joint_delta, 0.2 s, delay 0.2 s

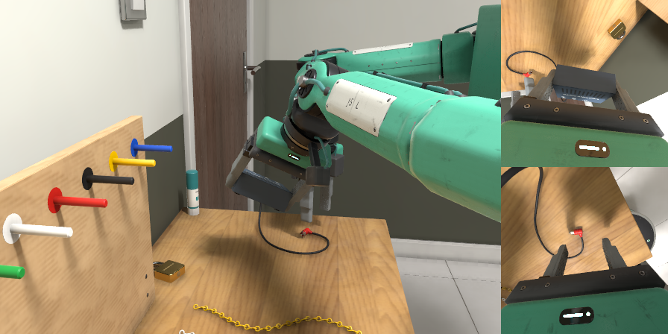R joints 82 13 -91 109 81 -90 -57, 448 49 53, 0 -1 -100, -46 -89 0, 60. L joints 84 64 -86 131 64 -61 -6, 534 200 142, 51 -33 -80, 86 26 44, 90. Torso joints 565. Camera 432 904 406, 16 -94 -30, -99 -16 0

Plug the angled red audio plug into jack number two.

R481493484489476516495461 L500501500500500501500490
